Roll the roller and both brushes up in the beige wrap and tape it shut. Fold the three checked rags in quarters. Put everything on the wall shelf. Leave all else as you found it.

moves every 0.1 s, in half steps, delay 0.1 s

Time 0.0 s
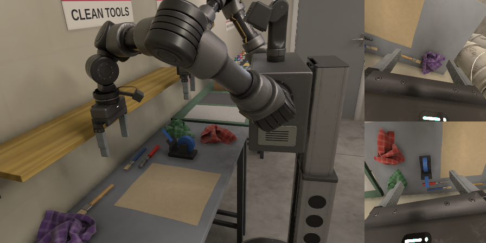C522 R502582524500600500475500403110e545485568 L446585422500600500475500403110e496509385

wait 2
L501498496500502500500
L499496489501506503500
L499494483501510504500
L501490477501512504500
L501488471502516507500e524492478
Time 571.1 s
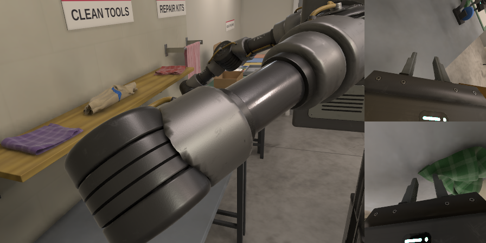C522 R503653579502591542405489528036e545547539 L465621396494566574587467537039e488532301

hold
R500500500
R499502497
R499504497
R501506498
R501506498
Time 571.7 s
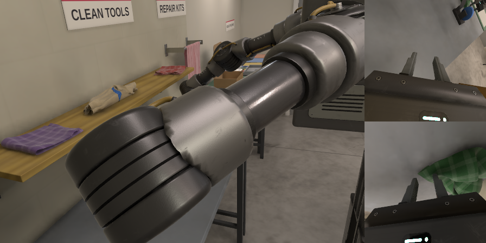C522 R503654579502591542405489528036e545548538 L466621396494566574587467537039e488532301

R500508500
R500508500
R502506501
R502506501500500500497
R500506500
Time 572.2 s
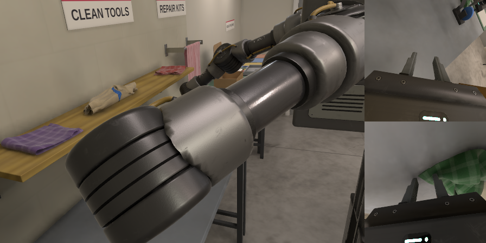C522 R503656579502591542405489528036e545550537 L465621396494566574587467537039e488532301

R497506501500500500494
hold
R495506503501500503496
R492506504
R492508504499500502496
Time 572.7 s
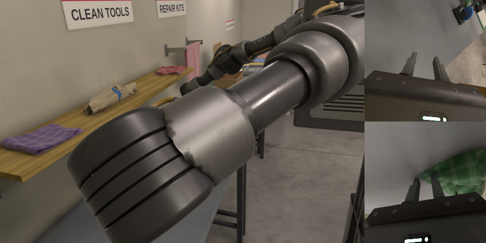C522 R503656579502590543405489529027e544551536 L466621396494566575587467537039e488532301

R492506504
R494506504501500503497
R492506504
R494506504501500503496
R492508504501498504500
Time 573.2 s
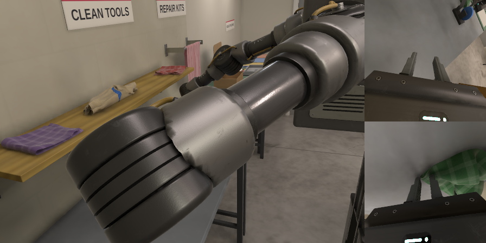C522 R502656579502590543405488529017e544552535 L466621396494566575587467537039e488532301

R494506504501498503496
R494506504501500503500
R494506504499500502493
R492508504499500502493
R495508503
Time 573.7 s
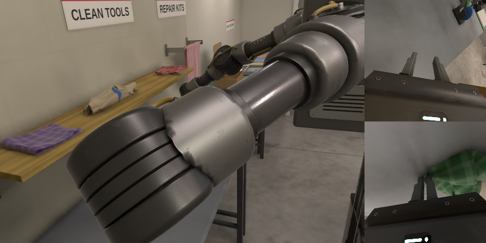C522 R501656580500590543405487528005e544552535 L466621396494566575587467537039e488532301

R495506503
R493506502
R495508503
hold
R500506500
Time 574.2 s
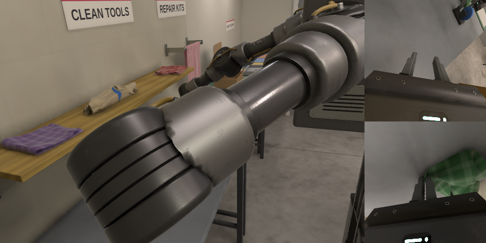C522 R500656580500590543405487528006e543553533 L466621396494566575587467537039e488532301

hold
hold
hold
hold
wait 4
R500500500
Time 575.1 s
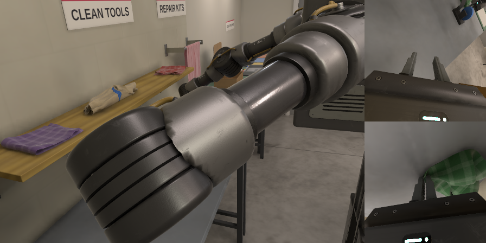C522 R500656580500590543405487528006e543553533 L466621396494566575587467537039e488532301

R500500500498498499500
R502494501498496499495
R504486499
R507484498
R508484496
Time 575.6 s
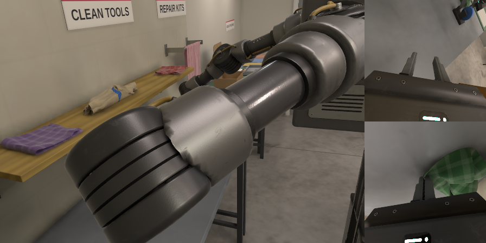C522 R500654580500591542404487526002e544549537 L466621396494566574587467537039e488532301

R508486494501502503500
R508484494
R508486494
R508486494499502502500
R508484494e516488522
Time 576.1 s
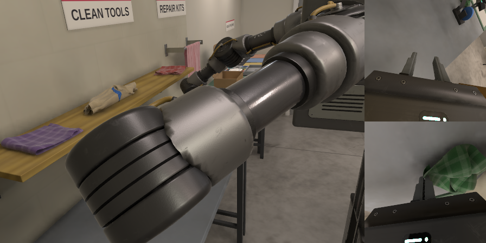C522 R502650578498590543405485528002e547543543 L466621396494566574587467537039e488532301

R508486496499502502500e518492521
R508490496e512496514
R505494497e506492506
R503498499502500501500e503498503
hold
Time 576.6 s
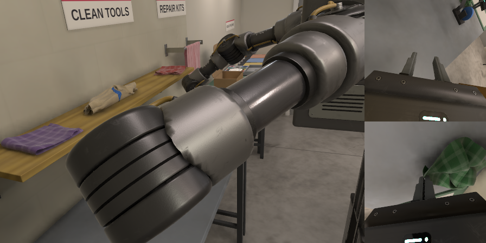C522 R504647578498590543405484528002e549542546 L466621396494566574587467537039e488532301

R500500500
hold
hold
R506490496500502500500 L501500503501502503500
R513478492499504502500 L504500506503504505500
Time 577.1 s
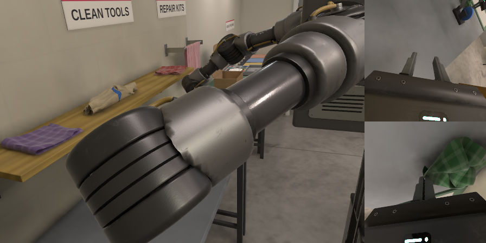C522 R504647577498590544406484529002e550541547 L466621396494566575588468536039e488533301

R521460488499508502500 L507498511503506509500
R528448484500512500500 L508496513506510515500
R532442481502512501500 L510496516508510515500
R532444479501512503500 L510498514506510515500
R532442479499512502500 L510498514506510515500
